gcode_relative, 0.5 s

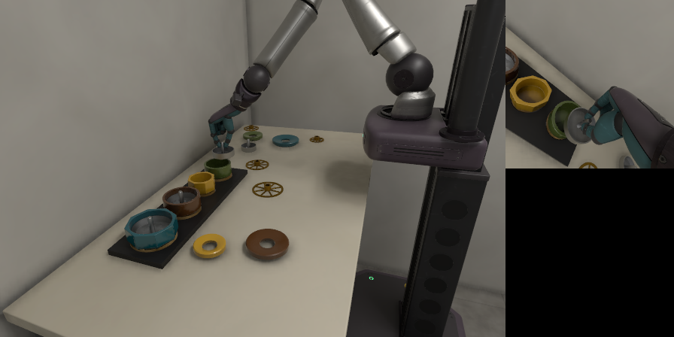R 584 115 119, 3 0 -100, 100 9 3, 1, tips 15 35 124, 16 56 126, 7 45 63, -10 43 56, -22 42 51. Base. Camera 111 988 490, 35 -83 -42, -93 -37 -5

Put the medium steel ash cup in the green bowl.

G91 G1 X5.0 Y9.8 Z-9.0 A0.5 B-0.2 C0.2 S0.6
